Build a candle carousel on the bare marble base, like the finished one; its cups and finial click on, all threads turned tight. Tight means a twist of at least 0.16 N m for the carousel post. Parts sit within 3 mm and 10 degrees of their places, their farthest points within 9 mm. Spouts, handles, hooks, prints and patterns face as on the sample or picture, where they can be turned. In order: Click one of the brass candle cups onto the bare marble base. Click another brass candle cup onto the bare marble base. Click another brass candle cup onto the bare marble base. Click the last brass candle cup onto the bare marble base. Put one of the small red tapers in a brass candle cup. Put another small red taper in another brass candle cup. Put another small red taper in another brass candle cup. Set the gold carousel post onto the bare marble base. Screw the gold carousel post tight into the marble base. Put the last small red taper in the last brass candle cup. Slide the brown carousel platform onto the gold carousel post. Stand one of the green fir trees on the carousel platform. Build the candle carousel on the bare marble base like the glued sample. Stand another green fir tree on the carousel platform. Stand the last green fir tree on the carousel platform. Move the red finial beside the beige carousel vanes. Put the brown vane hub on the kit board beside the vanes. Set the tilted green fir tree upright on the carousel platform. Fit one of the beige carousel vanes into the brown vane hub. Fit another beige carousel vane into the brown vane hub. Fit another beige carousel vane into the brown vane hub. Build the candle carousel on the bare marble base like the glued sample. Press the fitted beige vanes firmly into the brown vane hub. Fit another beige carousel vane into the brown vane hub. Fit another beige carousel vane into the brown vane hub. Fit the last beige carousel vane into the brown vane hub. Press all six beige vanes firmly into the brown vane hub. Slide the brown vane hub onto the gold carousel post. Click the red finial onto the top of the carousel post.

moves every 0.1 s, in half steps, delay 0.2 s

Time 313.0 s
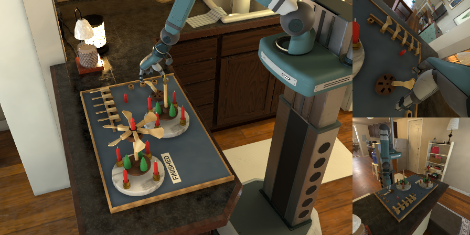C540 R473750617516598513401515508062t515494624i515600625m507543574e534617597

R435484420503478504500
R433492419502480505500
R431500419502480505500
R433508419502480505500
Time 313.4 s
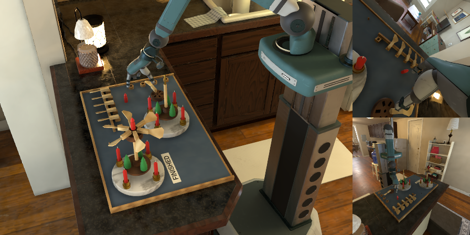C540 R460746602511598517401513494062t515494624i515600625m507543574e531618589

R433516419502482505500
R437524421502484505500
R439526425502484505500
R447526436502486505500
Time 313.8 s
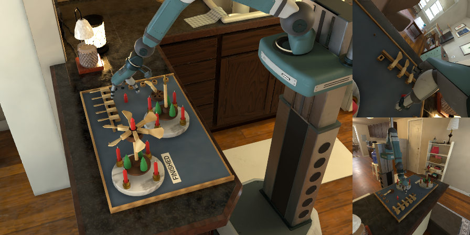C540 R445748585505598520402510480062t515494624i515600625m507543574e526625580

R457522447502490505500
R470522462500492504500
R479520474
R491516487
